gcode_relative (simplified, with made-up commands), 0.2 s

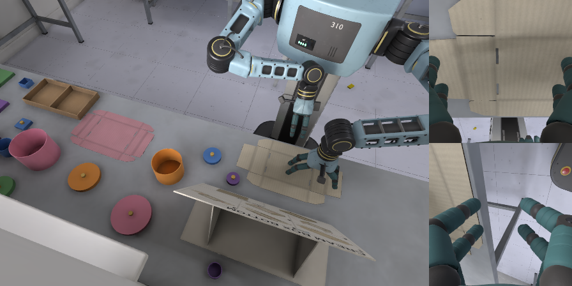R 284 73 28, 35 21 -91, -90 -20 -39, 44, tips 19 -30 131, 19 30 131, -19 30 131, -19 -30 131. L 436 186 37, 0 0 -100, 24 -97 0, 112, tips 19 75 126, 19 -75 126, -19 -75 126, -19 75 126. Base. Camera 930 138 781, -46 -32 -82, -56 83 -1

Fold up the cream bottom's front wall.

T1 G91 G1 X12.1 Y-4.9 Z3.6 A-1.3 B-5.8 C-0.6 S44.4
